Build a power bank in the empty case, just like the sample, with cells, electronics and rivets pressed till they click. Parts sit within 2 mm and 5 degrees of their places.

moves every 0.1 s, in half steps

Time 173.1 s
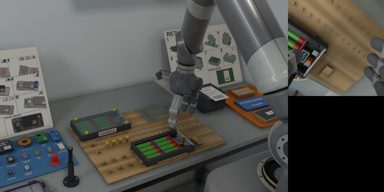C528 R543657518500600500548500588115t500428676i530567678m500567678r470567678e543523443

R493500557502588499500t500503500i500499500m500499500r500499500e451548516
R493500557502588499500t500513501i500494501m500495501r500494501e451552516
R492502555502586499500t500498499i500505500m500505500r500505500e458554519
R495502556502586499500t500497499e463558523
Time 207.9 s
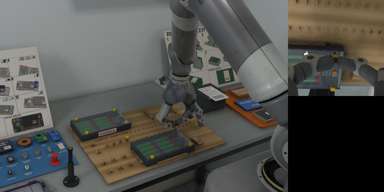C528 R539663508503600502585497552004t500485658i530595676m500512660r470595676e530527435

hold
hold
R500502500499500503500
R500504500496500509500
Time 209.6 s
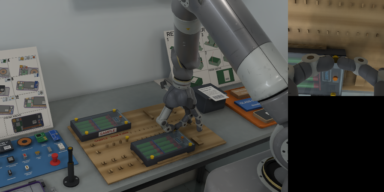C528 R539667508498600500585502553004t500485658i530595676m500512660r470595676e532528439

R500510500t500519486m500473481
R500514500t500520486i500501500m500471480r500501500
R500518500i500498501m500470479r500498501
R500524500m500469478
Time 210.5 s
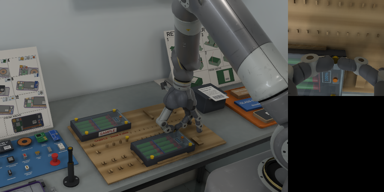C528 R539668508498600500585502552004t500484657i530595676m500512659r470595676e532529440

R500502500t500501500m500499500
R500500500t500498500m500501500
R500498500t500497500m500503500
R497486499t500496500m500504500
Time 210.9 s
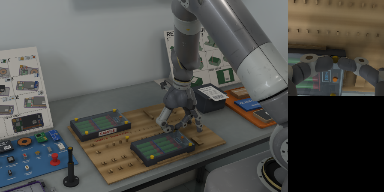C528 R539667508498600500585502552007t500483657i530595676m500513659r470595676e532529439

R490472499t500497500i500511494m500504500r500511494
R462468489500494500500i500517491r500517491
R430472482501488497500i500517490m500502501r500519488
R408480476503484496500i500516489r500516489
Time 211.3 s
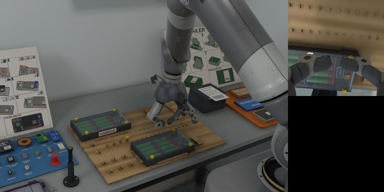C528 R528661505499600500582500557013t500481657i530611667m500517660r470612667e530526433

R398488473503482496500i500513490r500513490
R395494472501480497500i500511491r500509493
R396500474501480497500r500506495
R412504478501484497500
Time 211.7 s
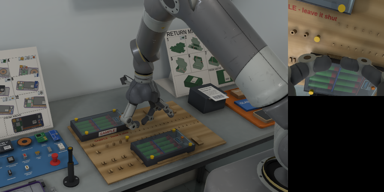C528 R508660500501600502574498568013t500480657i530623658m500517660r470623659e523528424

R436506483502490499500e471522477
R460508490502494499500e481516486
R481508495500496500500e491508496
R492506498
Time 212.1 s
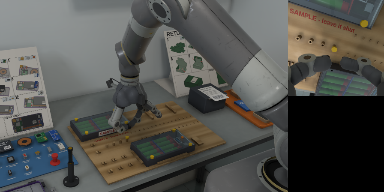C528 R498661497503600502569496572013t500480657i530624657m500517660r470624657e518532421

R498504501
hold
hold
hold
hold
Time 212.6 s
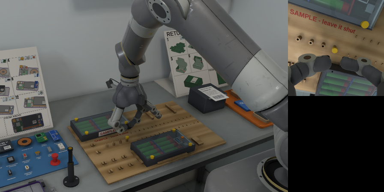C528 R497662497502600502569497572013t500480657i530624657m500517660r470624657e518532421

R500514500
R502528499
R500536500
R500536500
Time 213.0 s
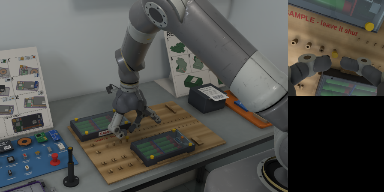C528 R497668497502600502569497572013t500480657i530624657m500517660r470624657e516535423

R500528500
R502516499
R500506500
R500502500
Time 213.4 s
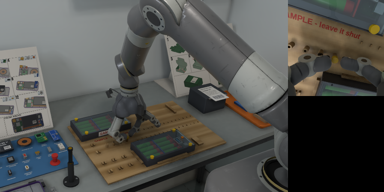C528 R498671497502600502569497572013t500480657i530624657m500517660r470624657e515537424

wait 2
Rt500504501m500496500
Rt500505501m500495500
Rm500495500
Rt500504500m500495500
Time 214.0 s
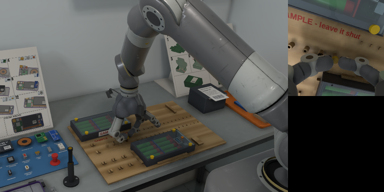C528 R498671497502600502569497572007t500483658i530624657m500514660r470624657e515537424

Rt500499500m500498500
Rt500502498i500499501m500496497r500499501
Ri500495505m500495497r500495505
Rt500504498i500493505r500493506
